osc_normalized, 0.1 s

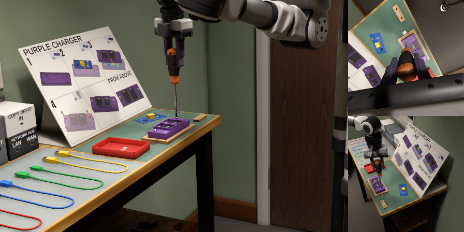R 588 -72 195, 0 0 -100, -79 61 0, 33. Camera 292 1515 518, 18 -94 -29, -98 -18 -5

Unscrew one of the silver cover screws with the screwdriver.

[0.005, -0.002, 0.003, 0.001, -0.001, 0.346, 0.57]
